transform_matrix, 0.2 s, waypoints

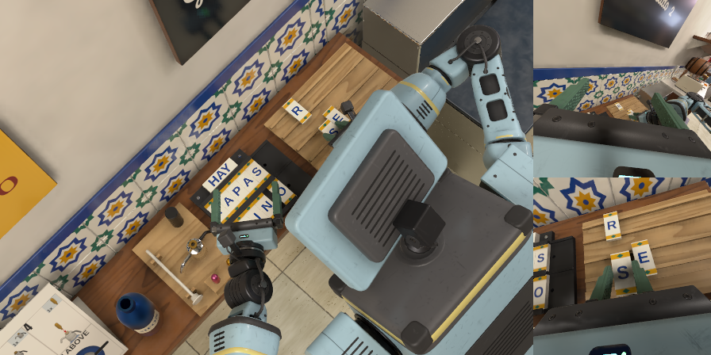R 501 -169 56, 69 -1 -72, -1 -100 0, 34. L 429 152 405, 72 -68 -12, -68 -73 10, 110. Base. Camera -101 394 1887, 33 -18 -93, -72 -69 -12
right matrix: 0.724 -0.007 0.690 0.501 -0.002 -1.000 -0.008 -0.169 0.690 0.005 -0.724 0.056; gripper: 0.034
left matrix: 0.158 -0.676 0.720 0.429 -0.006 -0.730 -0.684 0.152 0.987 0.104 -0.120 0.405; gripper: 0.110
base: 0.000 0.000 0.000

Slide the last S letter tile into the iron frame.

right matrix: 0.712 -0.008 0.702 0.491 -0.002 -1.000 -0.010 -0.119 0.702 0.006 -0.712 0.056; gripper: 0.025
left matrix: 0.158 -0.677 0.719 0.429 -0.006 -0.729 -0.685 0.153 0.987 0.104 -0.119 0.405
